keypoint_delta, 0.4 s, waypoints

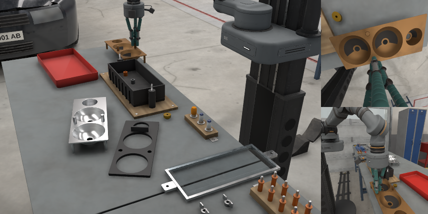R -130 583 1734, 0 100 0, -82 0 57, 11. Base. Camera 667, 0 48 88, 100 0 0

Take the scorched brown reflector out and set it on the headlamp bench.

R500514498490500507507499495 B500500500
